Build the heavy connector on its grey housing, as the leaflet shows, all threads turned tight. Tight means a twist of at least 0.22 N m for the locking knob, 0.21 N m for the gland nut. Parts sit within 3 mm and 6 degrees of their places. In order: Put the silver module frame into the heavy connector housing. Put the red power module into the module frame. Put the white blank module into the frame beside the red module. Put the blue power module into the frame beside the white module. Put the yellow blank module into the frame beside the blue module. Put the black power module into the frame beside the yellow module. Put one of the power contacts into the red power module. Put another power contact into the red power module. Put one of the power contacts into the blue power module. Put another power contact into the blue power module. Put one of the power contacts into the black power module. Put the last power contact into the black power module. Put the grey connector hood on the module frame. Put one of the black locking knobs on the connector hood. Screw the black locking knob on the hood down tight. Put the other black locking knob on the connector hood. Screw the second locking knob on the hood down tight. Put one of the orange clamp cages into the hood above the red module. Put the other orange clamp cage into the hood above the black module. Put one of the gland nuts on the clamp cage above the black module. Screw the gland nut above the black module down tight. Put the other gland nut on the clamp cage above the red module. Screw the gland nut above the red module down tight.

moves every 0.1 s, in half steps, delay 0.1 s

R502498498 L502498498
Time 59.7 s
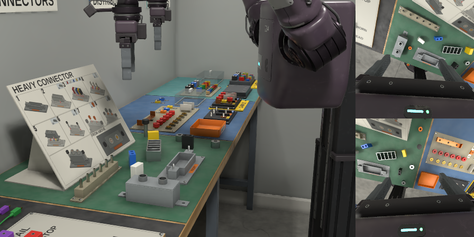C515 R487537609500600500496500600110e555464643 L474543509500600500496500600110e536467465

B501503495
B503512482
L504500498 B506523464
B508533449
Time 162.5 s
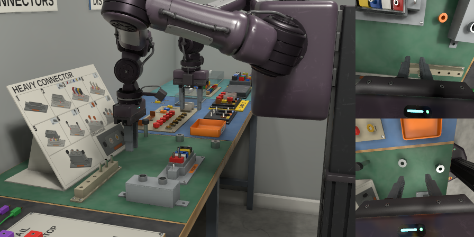C515 R514587598500600500596500471047e569494642 L467598523500600500472500404021e483500457

L428508468
L446508476
L461506481
L475504486
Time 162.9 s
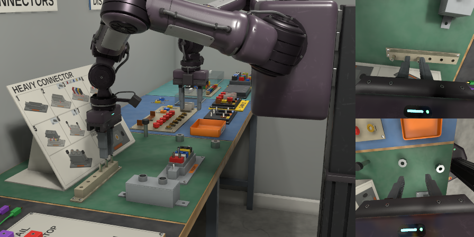C515 R514587598500600500596500471047e569494642 L455600518500600500472500404021e483501456

L486500492
hold
hold
hold
L502510499
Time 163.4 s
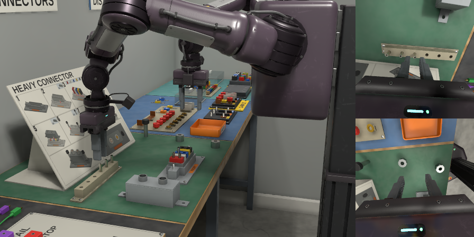C515 R514587598500600500596500471047e569494642 L452600517500600499472500404021e483501456

L502522499
L501528497
L501528497
L501520497
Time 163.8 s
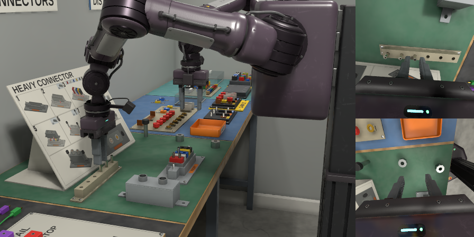C515 R514587598500600500596500471047e569494642 L452604517500600499472500404021e482503457

L502510499
hold
L503500497
L503498497502500499479
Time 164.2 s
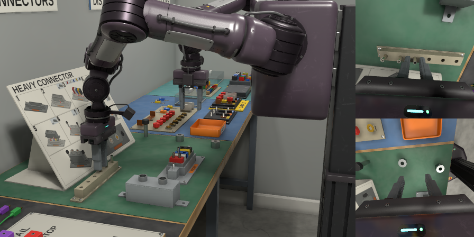C515 R514587598500600500596500471047e569494642 L452607517500600499472499404021e481505457

hold
hold
hold
hold
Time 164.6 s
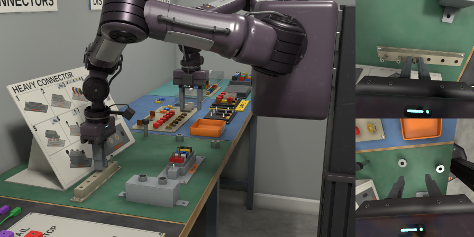C515 R514587598500600500596500471047e569494642 L452607517500600500472500404008e482505456

hold
hold
hold
L502488499
L502474499
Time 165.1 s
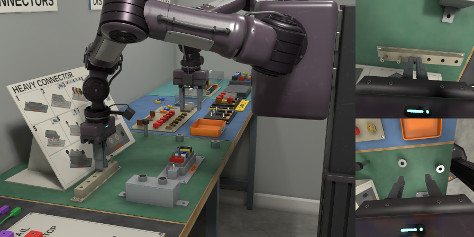C515 R514587598500600500596500471047e569494642 L452607517500600500472500404007e482505456

L501462497
L506458498
L524460508
L549464516e507478502
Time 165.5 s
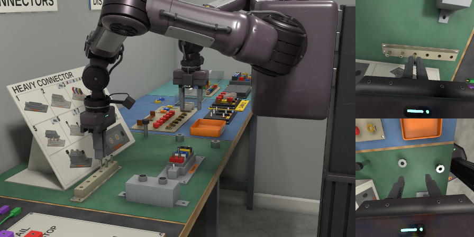C515 R514587598500600500596500471047e569494642 L454598518500600500472500404007e483501455

L571466522e507478506
L585468527
L591472530
L591476531500500500500
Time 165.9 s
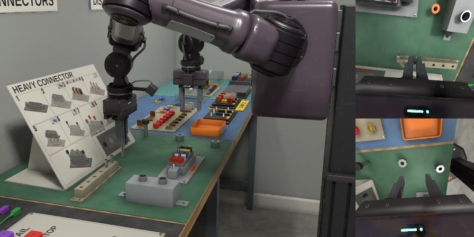C515 R514587598500600500596500471047e569494642 L469592523500600500472500404007e484497455

L591478531
L593482531e507474534
L593486531e510466543
L592492529e507480547
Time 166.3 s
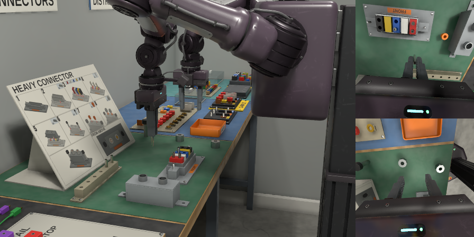C515 R514587598500600500596500471047e569494642 L489588530499600500472500404007e485493460

L583502526
L568510521
L548518514
L531524508
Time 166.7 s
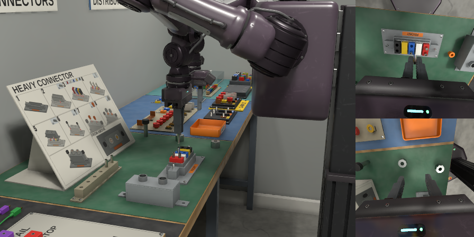C515 R514587598500600500596500471047e569494642 L505589536500600500472500404007e486491470

L517520504
L506514500
hold
hold
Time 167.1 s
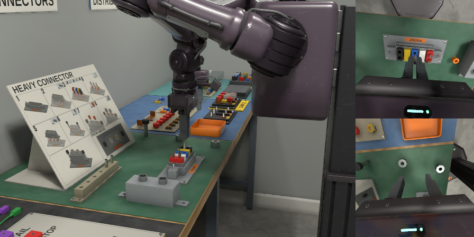C515 R514587598500600500596500471047e568494642 L508593538500600500472500404007e485494474

L501498497
hold
L501500497
L501506497
L503512497
L503512497
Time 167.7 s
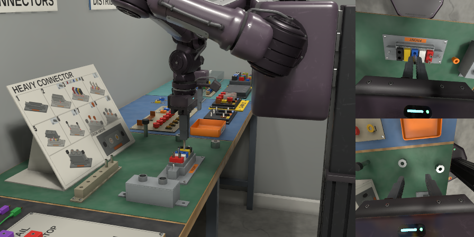C515 R514587598500600500596500471047e569494642 L508594538500600500472500404007e485494474

L502510499500500500500
L502510499
L501508497
L501504497
